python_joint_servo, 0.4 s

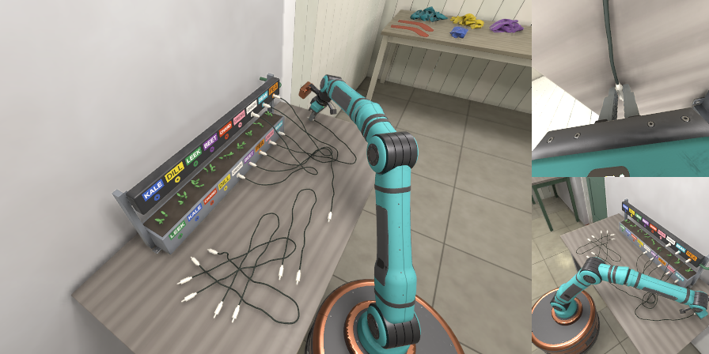R joints 33 30 71 15 64 -46, 884 -475 18, 35 5 -94, -14 99 0, 12. Camera 128 497 833, 53 -45 -72, -66 -75 -2
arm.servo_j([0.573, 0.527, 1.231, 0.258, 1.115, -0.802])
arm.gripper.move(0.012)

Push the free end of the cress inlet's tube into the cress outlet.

arm.servo_j([0.569, 0.477, 1.198, 0.281, 1.231, -0.911])
arm.gripper.move(0.000)
